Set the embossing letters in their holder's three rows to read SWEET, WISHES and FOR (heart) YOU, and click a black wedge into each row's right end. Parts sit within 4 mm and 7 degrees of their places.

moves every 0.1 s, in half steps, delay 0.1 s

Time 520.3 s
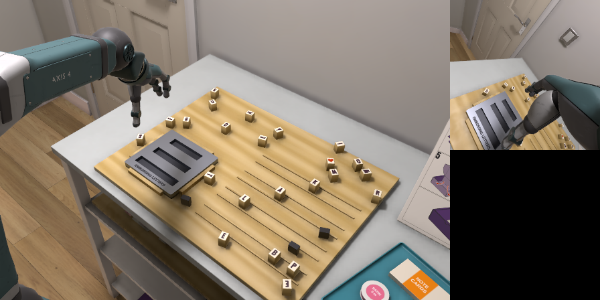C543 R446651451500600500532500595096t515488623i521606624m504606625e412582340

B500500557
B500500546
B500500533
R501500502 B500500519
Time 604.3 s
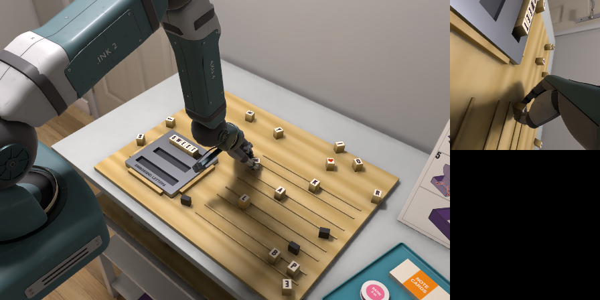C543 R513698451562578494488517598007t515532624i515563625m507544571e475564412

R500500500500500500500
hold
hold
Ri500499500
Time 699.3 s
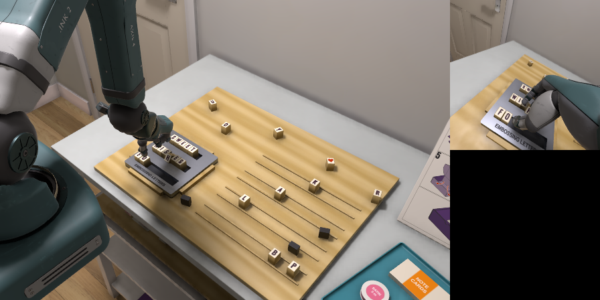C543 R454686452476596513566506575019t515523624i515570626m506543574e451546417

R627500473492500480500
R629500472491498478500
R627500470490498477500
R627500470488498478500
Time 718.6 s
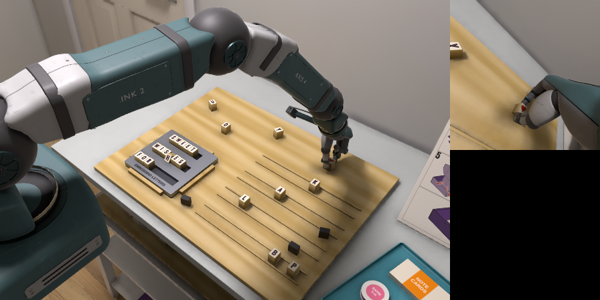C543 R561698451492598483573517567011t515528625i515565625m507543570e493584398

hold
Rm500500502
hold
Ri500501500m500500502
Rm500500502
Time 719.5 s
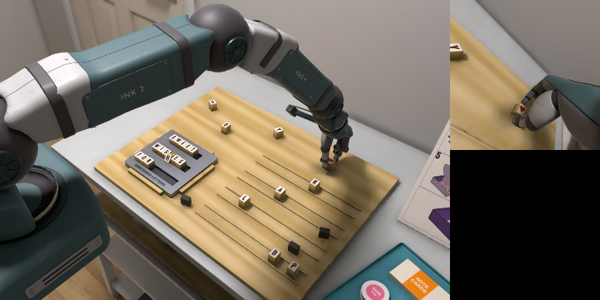C543 R561694451492598484572517567018t515524625i515570625m507543574e493580398

R496474498499492496500
R497486500497490494500
hold
R500500500499496499500
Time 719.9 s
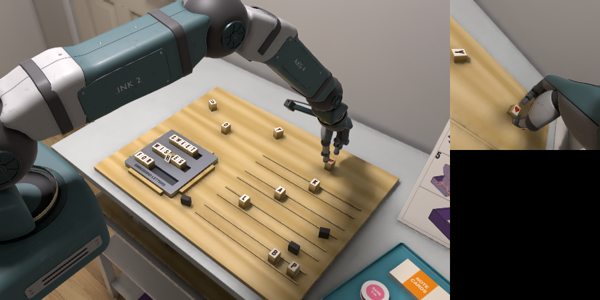C543 R561691451496598482569515571018t515524625i515570625m507543574e492576398

hold
R499502499500496497500
R496502498499492496500
R496504498497492494500
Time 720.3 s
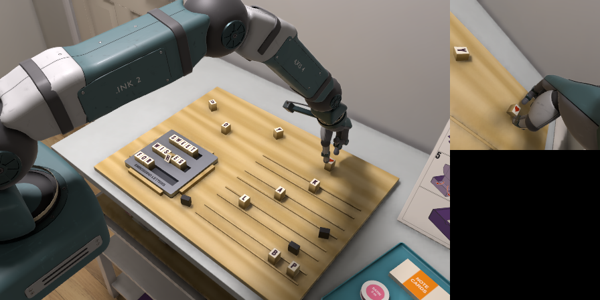C543 R561691450499598481567515573018t515524625i515570625m507543574e492576398

R497506500499494496500
R500504500499496499500
R500502500
hold
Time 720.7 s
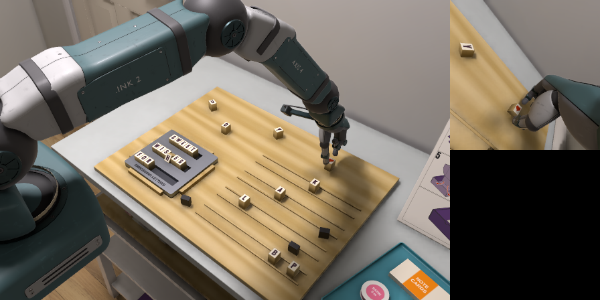C543 R561692450501598480565514575018t515524625i515570625m507543574e492576398

hold
R500500500
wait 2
R501506501500502500500
R506514503501504501500
R504518502
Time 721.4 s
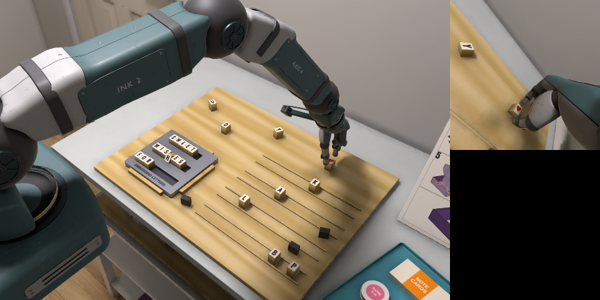C543 R561693450500598481566514574018t515524625i515570625m507543574e492578398

R501520501
R500518500
R500510500
R500504500
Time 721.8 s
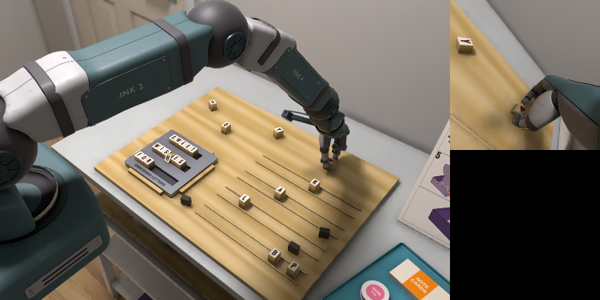C543 R561697451500598481566514574018t515524625i515570625m507543574e493581398

R500502500
hold
hold
Rt500506500i500495500
hold
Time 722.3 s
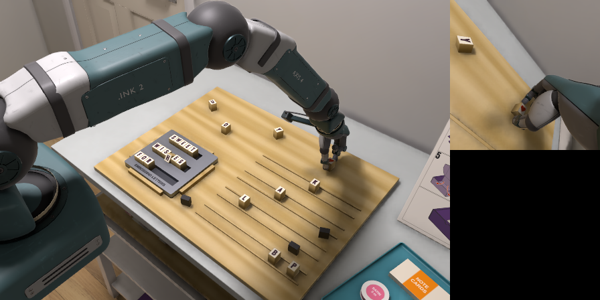C543 R561697451500598481566514574017t515525625i515569626m507543574e493582398

Rt500506500i500495500
Rt500505500i500494500
Rt500505500i500494500
Rt500503499i500497499
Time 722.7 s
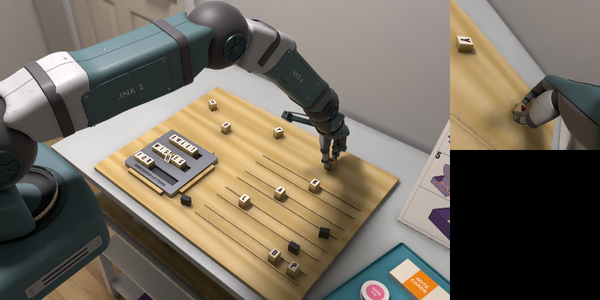C543 R561697451500598481566514574009t515530625i515564626m507543574e493581398

R500498500t501505498i501496498m500500498
R500484500m500500497
R500466500
R494450500t500504499m500500497
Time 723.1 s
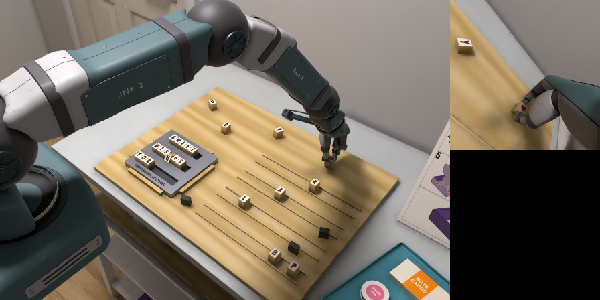C543 R561694451500598481566514574008t515531624i515564625m507543571e492578398

R489446499
R476458498501502501500
R458474498503504503500
R424486497504506507500
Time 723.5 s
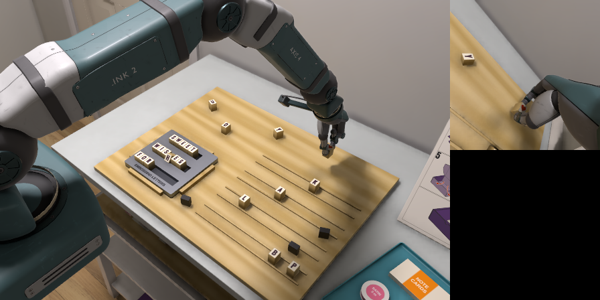C543 R556685450499598482567514573008t515531624i515564625m507543569e490567398

R393494495505506509500m500501499
R374498493507506510500
R367498494505506512500
R367498494505506512500
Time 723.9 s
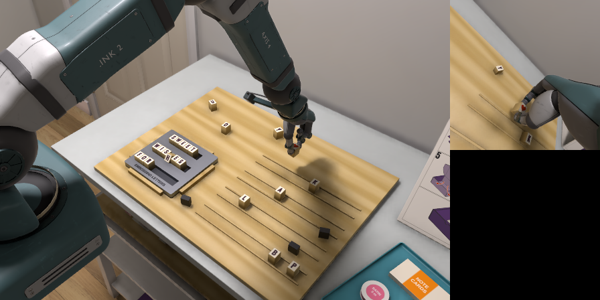C543 R530684449492599487569515571009t515531624i515564625m507544569e481554400

R367500494505504512500
R366500495504502513500
R367498497504502513500
R366498498504500513500
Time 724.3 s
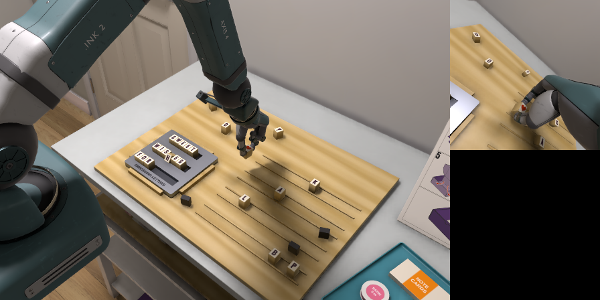C543 R501683448484598491570518570009t515531624i515564625m507544569e471545404

R366500498502498511500
R364500497502496511500
R364500497502496511500
R367500497502494511500
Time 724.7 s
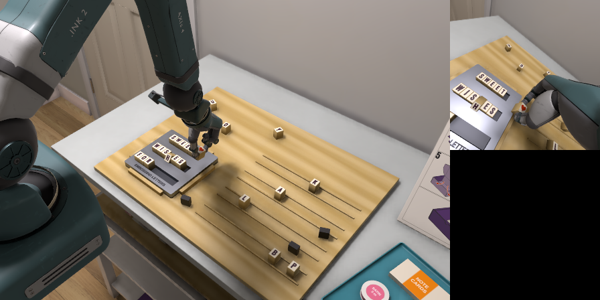C543 R473683446476597493566522572009t515531624i515564625m507544569e459541409

R377502499499492511500
R411510500500494508500
R449518501
R477524502500498503500
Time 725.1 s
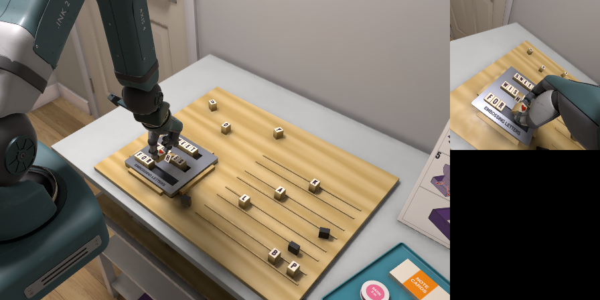C543 R454685446471595492562525574009t515531624i515564625m507544569e449541414

R491528502
R497526503
R499520501
R500510500
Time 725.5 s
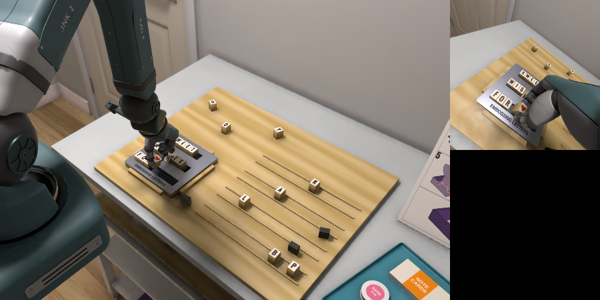C543 R453690446471595491562526574009t515531624i515564625m507544569e449546417

hold
R500500500
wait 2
R499504501
R497508503499502501500
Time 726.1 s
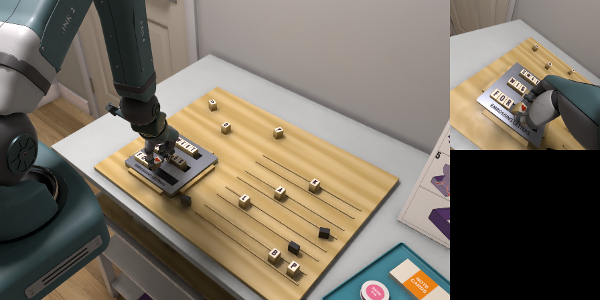C543 R453691446471595491562526575009t515531624i515564625m507544569e449547417

R500512506
R503512506503502500500
R499512499513502496500
R496510493523500493500
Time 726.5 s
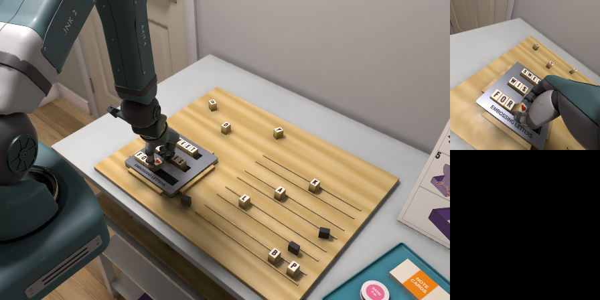C543 R452694447471596495563523574009t515531624i516564625m507544569e450550419

R495508494522500494500
R494508497514500495500
R494506500509500498500
R494504503
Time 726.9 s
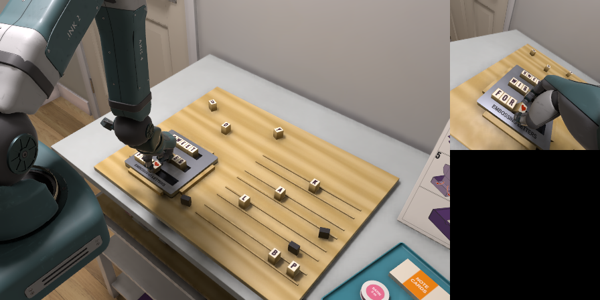C543 R451695447475597506563511577009t515531624i515564625m507544569e450554421

R493502504501500501500
R493500507
hold
hold
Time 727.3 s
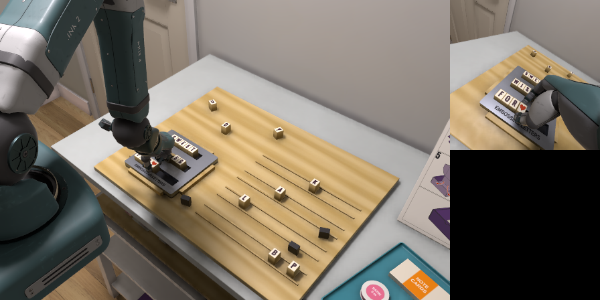C543 R450696447474596507563511577009t515531624i515564625m507544569e449554422

hold
Rt500502500i500498500
Rt501500500i500499500
Rt500498500i500502500
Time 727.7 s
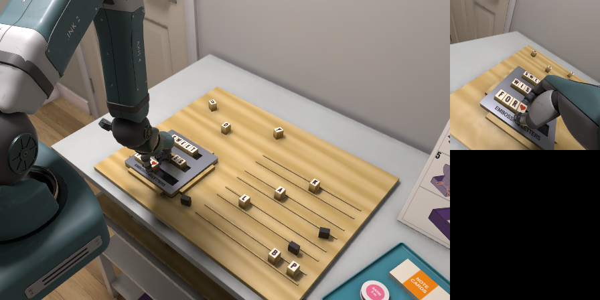C543 R450696448474596507563511577009t515530625i515565625m507544569e449554422

Rt500496500i500504500
Rt500496500i500505500
hold
Ri500503500
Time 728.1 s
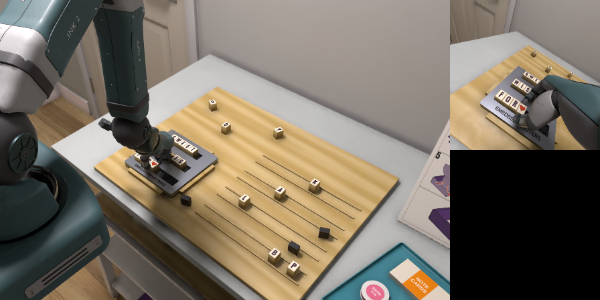C543 R450695448474596507563511577016t515526625i515569625m507544569e449554422

R500502500i500503500
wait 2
R500490500
R500468500
R503458500500502500500t500498500i500499500m500500502
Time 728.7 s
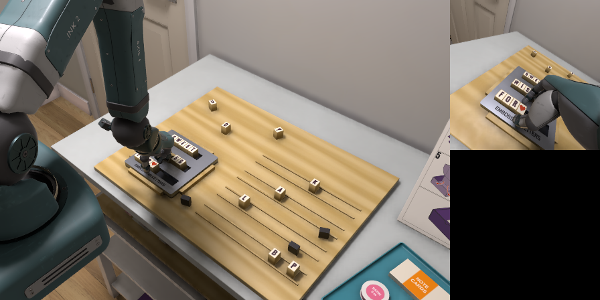C543 R450694448474596507563511577017t515526625i515571625m507544569e449551420

R508462503m500499504
R524474511500506500500m500499504
R544484519500512500500m499500503
R574490530501516501500m499500502
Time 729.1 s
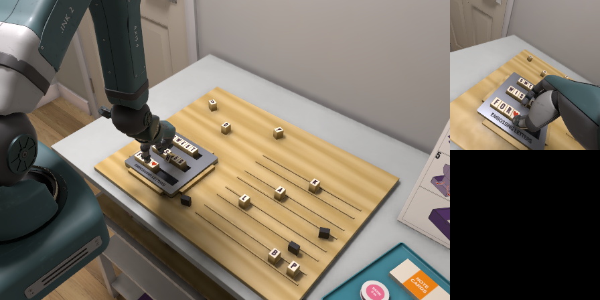C543 R454687449474596508566511574017t515524624i516570625m507543572e450546416

R603496541503522500500
R620502545503524500500m500500501
R624502547503522500500
R625500548501520499500
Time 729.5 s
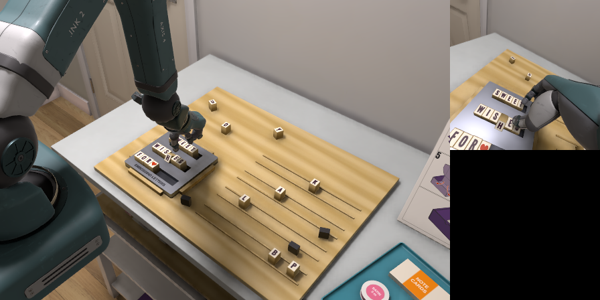C543 R476686459475596514577511563018t515524624i516570625m506543574e461548413

R627500547501518499500
R627502547504518499500
R625502545504518499500
R625502545503516500500
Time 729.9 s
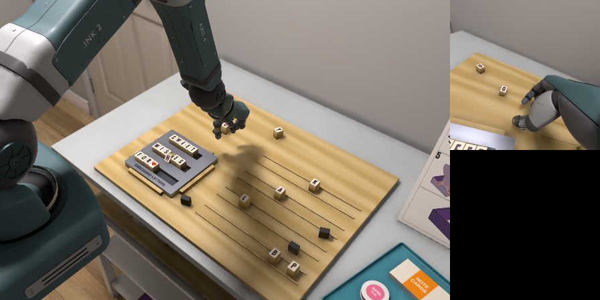C543 R502687470477596518585510552018t515524625i516570625m506543574e471556411

R625500545503514500500
R607504540503512497500
R578510529503508497500
R546514515
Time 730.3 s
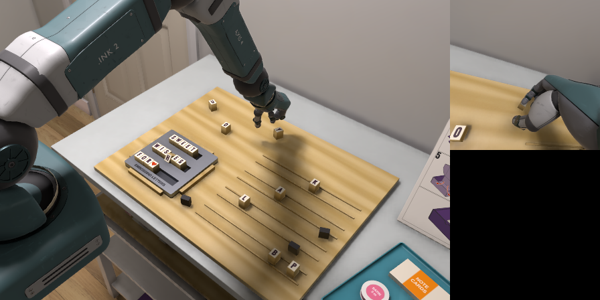C543 R526687479479595522589509544018t515524625i516570625m506543574e478568410

R521512505501502499500
R506512500
R500516500
R499516499
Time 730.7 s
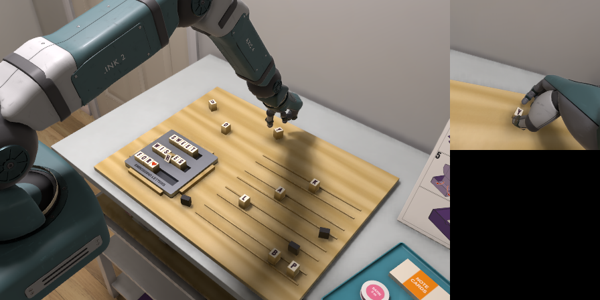C543 R530690481480595523590509543018t515524625i516570625m506543574e479572411

hold
hold
hold
hold
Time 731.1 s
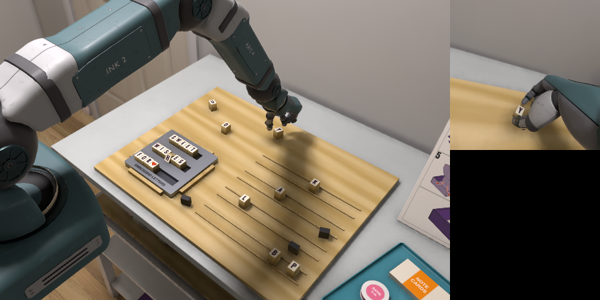C543 R530692481480595523590509543018t515524625i516570625m506543574e479572411

hold
R506506500
R510514502500502500500
R507520502
R504520502
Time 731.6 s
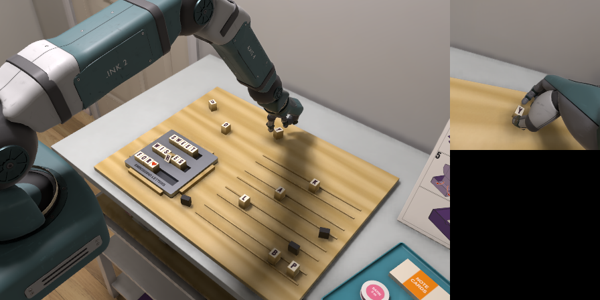C543 R532694481480595523590509542018t515524624i516570625m506543574e480575411

R500516500
R500510500
R500504500
hold
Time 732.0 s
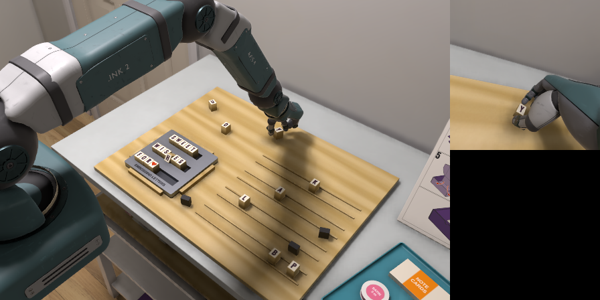C543 R532697481480595523590509542018t515524625i516570625m506543574e480578411

hold
Rt500506500i499496500
hold
Ri500496500
Rt500505500i500495500
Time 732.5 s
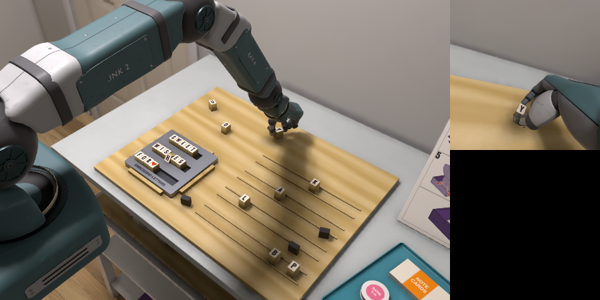C543 R532697481480595523590509542011t515529625i515567625m506543574e480578411

Rt500504500
Rt500502500i500498500
Rt501503499i501497499m500500499
Rm500500497
R500492500t500505499i500495499
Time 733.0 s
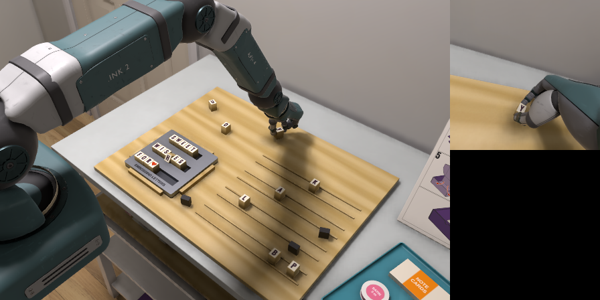C543 R532697481480595523590509542009t515531625i515565625m506543573e480578411

R500478500i500495499m500500497
R499460499t500505499m500500497
R494448497
R486452494
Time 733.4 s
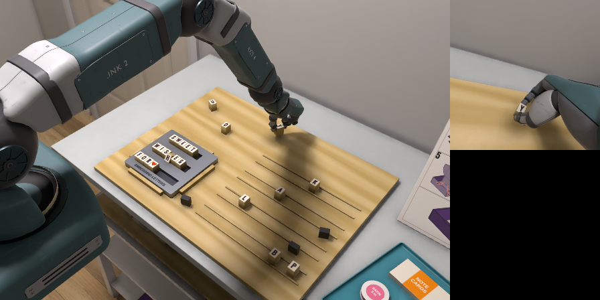C543 R531691481480595523590509542008t515531625i515564625m506544569e479571410

R476466489499498501500
R454480480496494501500
R426490467494492503500
R403494456494490503500
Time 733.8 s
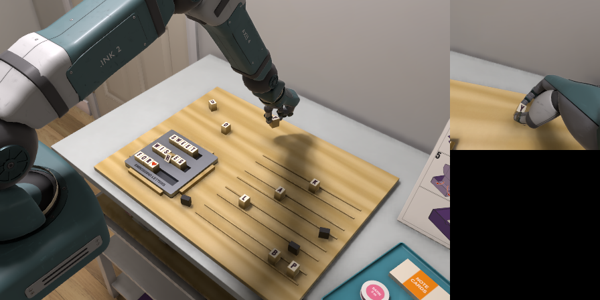C543 R524684477479595521589510544008t515531625i515564625m506544569e476560409

R392496450494488503500
R388498448493486504500
R386500447491484502500
R385500448491482502500
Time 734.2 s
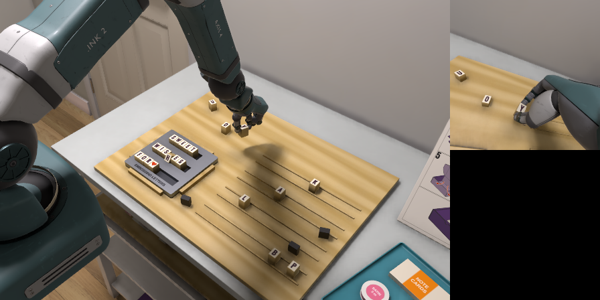C543 R501684466476596515584513552008t515531625i515564625m506544569e468550409

R383498450493482504500
R385498451493482504500
R386498450493480504500
R388500451491478502500
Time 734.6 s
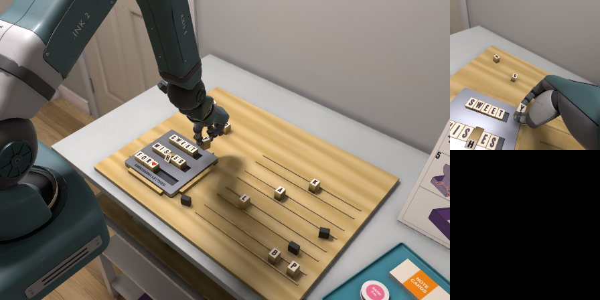C543 R477683454473596507577517562008t515531625i515564625m506544569e459543410

R393502454493478501500
R417508465494482503500
R449516479497490503500
R475522493499496501500
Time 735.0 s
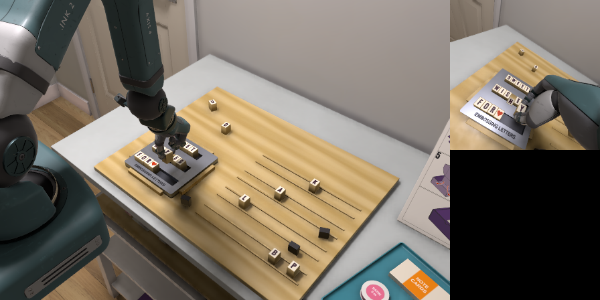C543 R457684444472596498567521571008t515531625i515564625m506544569e451541413

R489526499499498501500
R496526501
R497524500
R500516500
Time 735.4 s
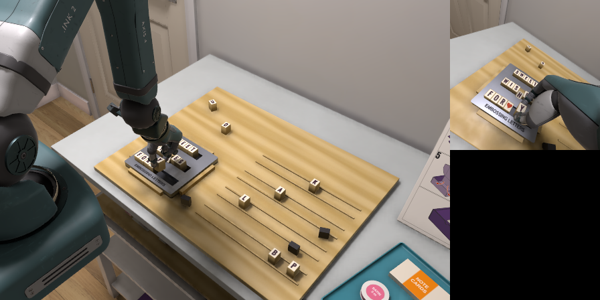C543 R455690444471596497566522572008t515531625i515564625m506544569e452546416

hold
hold
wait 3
R499502501
R496504504501498499500
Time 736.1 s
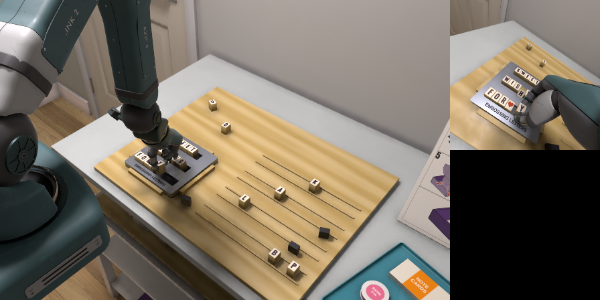C543 R455691444471596497566522572008t515531625i515564625m506544569e452547417

R498508507
R501512507503500500500
R499512501513502496500
R495510494523502493500
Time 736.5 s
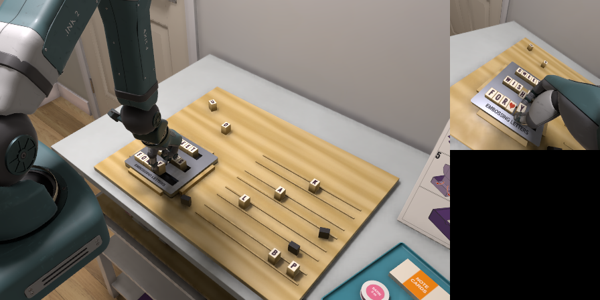C543 R455693445472596499566520573008t515531625i515564625m506544569e452550419

R493510495522500494500
R493510498514500495500
R496506498509500498500
hold
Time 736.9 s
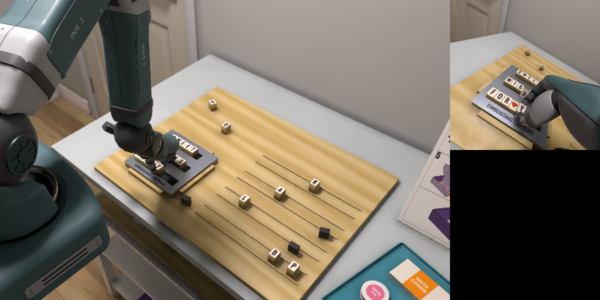C543 R454695445476596512567507574008t515531625i515564625m506544569e452556421

hold
Rt500504499i501497499
Rt500501500i500499500
Rt500499500i500501500
Rt500496500i500503500
Rt500495500i500505500
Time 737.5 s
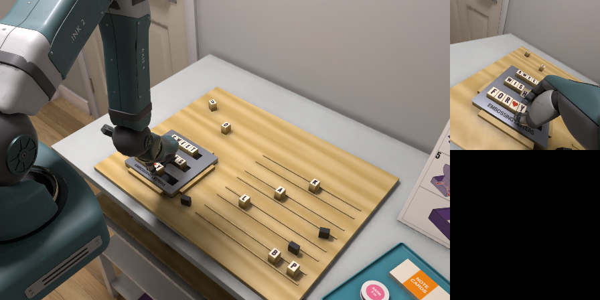C543 R453695445476596513567506574010t515529625i515566626m506544569e452556421

Rt500493500i500506500m500500502
Rt501495500i500503500m500499503
Rt501498500m500499503
R500498500i500499500m500500502
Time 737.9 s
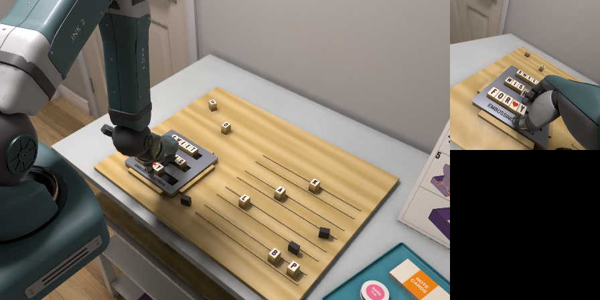C543 R453695445476596513567506574018t515523625i515571626m506543571e452556421

R500480500m500500502
R501460501
R504460504m500501502
R511470512499500499500
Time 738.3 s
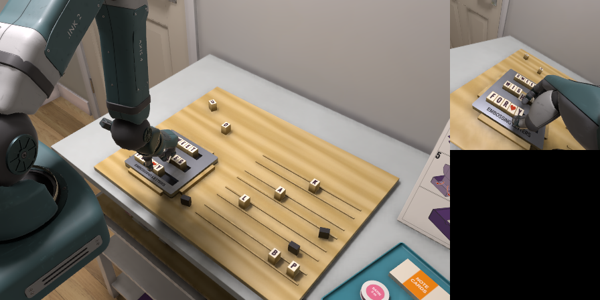C543 R454689445476596513567506574018t515524625i515570626m506543573e451549418

R528480528
R547488549496500498500
R569496570494500497500
R585500587495500494500
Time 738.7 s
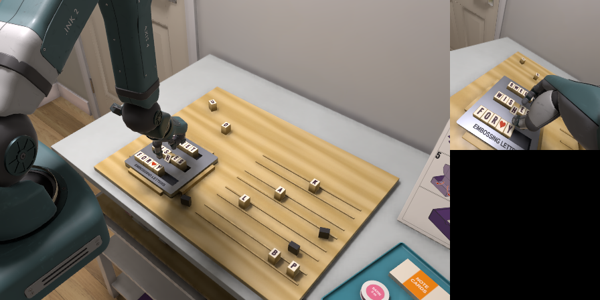C543 R463686455478597511567507574018t515524625i515570626m506544574e454547416

R595502595495498494500
R595500595493498495500
R596500593493496495500
R592502589495496494500
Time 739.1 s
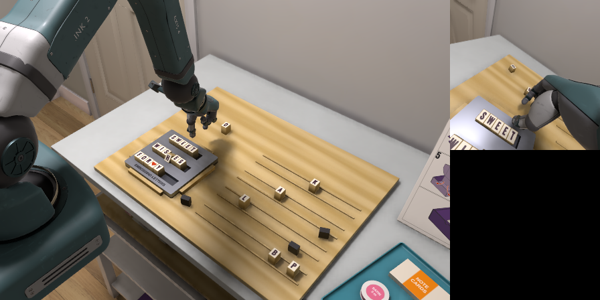C543 R483687476482598505566509575018t515524625i515570626m506544574e460553416

R572508570496496496500
R548512546
R526512522500498497500
R511512506
